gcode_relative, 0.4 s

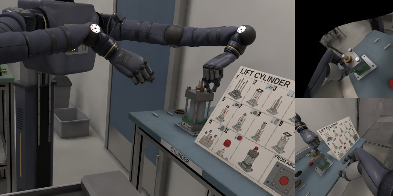R 495 -63 205, 12 70 -71, 99 -17 0, 11, tips 15 28 124, 15 65 125, 6 43 74, -10 40 66, -21 39 60. L 631 162 167, 4 -4 -100, 59 81 -1, 1, tips 15 -35 124, 16 -57 125, 7 -45 62, -10 -42 56, -22 -41 51. Base. Camera 1055 -957 427, -51 82 -26, 84 54 9

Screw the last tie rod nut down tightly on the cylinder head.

T1 G91 G1 X0.0 Y0.0 Z0.0 A0.0 B0.0 C0.0 S11.5
T2 G91 G1 X0.5 Y0.6 Z5.2 A-0.5 B-0.6 C32.8 S4.2
T2 M100 (thumb) -2.2 20.2 6.4
T2 M100 (index) -3.5 -17.6 6.4
T2 M100 (ring) 0.1 1.0 0.3
